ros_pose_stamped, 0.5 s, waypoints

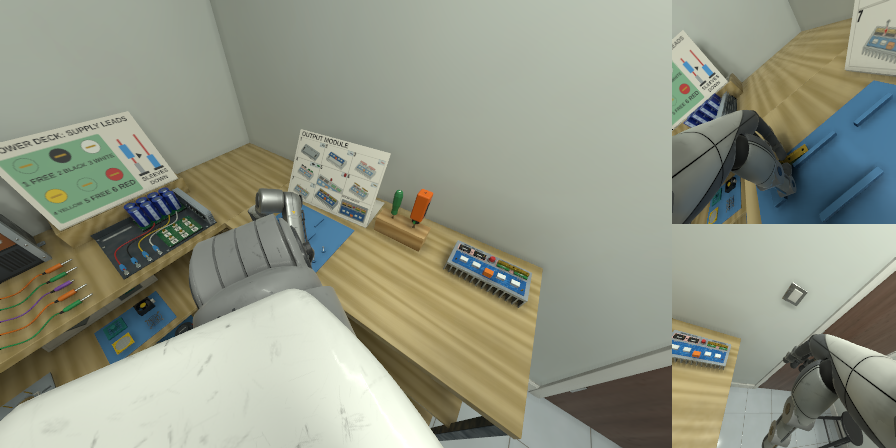R 560 -47 405, 0 0 -100, 100 0 0, 104, tips 9 -10 133, 25 112 135, 7 113 135, -11 113 131. L 131 777 9, -1 2 -100, 35 -94 -2, 0, tips 18 -41 122, 19 -64 123, 7 -48 68, -11 -46 60. Base. Head 63 45. Camera 91 74 660, 32 63 -70, 89 -46 0
right_pose: {position: {x: 0.5602, y: -0.0465, z: 0.4054}, orientation: {x: 0.707, y: 0.707, z: -0.002, w: 0.000}}
right_gripper: {position: 0.1037}
right_thumb: {thumb_x: 0.0088, thumb_y: -0.0099, thumb_z: 0.1331}
right_index: {index_x: 0.0249, index_y: 0.1122, index_z: 0.1349}
right_middle: {middle_x: 0.0065, middle_y: 0.1127, middle_z: 0.1353}
right_ring: {ring_x: -0.0114, ring_y: 0.1131, ring_z: 0.1314}
left_pose: {position: {x: 0.1309, y: 0.7767, z: 0.0093}, orientation: {x: -0.984, y: -0.178, z: 0.004, w: 0.009}}
left_gripper: {position: 0.0000}
left_thumb: {thumb_x: 0.0181, thumb_y: -0.0409, thumb_z: 0.1219}
left_index: {index_x: 0.0187, index_y: -0.0639, index_z: 0.1229}
left_middle: {middle_x: 0.0069, middle_y: -0.0485, middle_z: 0.0677}
left_ring: {ring_x: -0.0109, ring_y: -0.0462, ring_z: 0.0600}
base: {forward: 0.0000, left: 0.0000, turn_left: 0.000}
head: {pan: 1.097, tilt: 0.779}

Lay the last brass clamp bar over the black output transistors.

right_pose: {position: {x: 0.5603, y: -0.0467, z: 0.4053}, orientation: {x: 0.707, y: 0.707, z: -0.001, w: 0.000}}
left_pose: {position: {x: 0.1332, y: 0.7742, z: 0.0439}, orientation: {x: -0.986, y: -0.165, z: 0.004, w: 0.009}}
left_thumb: {thumb_x: 0.0181, thumb_y: -0.0498, thumb_z: 0.1181}
left_index: {index_x: 0.0207, index_y: -0.0557, index_z: 0.1192}
left_middle: {middle_x: 0.0069, middle_y: -0.0478, middle_z: 0.0681}
left_ring: {ring_x: -0.0109, ring_y: -0.0466, ring_z: 0.0601}
